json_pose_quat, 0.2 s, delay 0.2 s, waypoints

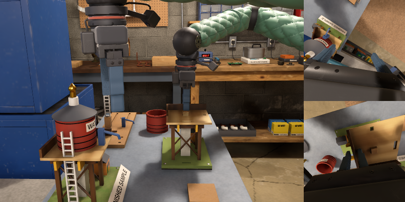R 572 -496 161, 0 1 -100, 33 94 1, 22. L 858 -160 298, 0 0 -100, 0 100 0, 110. Base. Camera 922 327 416, -26 -93 -26, -96 28 -2
{"right": {"position": [0.572, -0.496, 0.161], "rotation": [0.000, 0.167, 0.986, 0.003], "gripper": 0.022}, "left": {"position": [0.858, -0.160, 0.298], "rotation": [0.001, 0.000, -1.000, -0.001], "gripper": 0.110}, "base": [0.000, 0.000, 0.000]}

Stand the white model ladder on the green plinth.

{"right": {"position": [0.575, -0.499, 0.179], "rotation": [-0.001, 0.168, 0.986, 0.002]}, "left": {"rotation": [0.001, 0.000, -1.000, 0.000]}, "base": [0.000, 0.000, -0.001]}
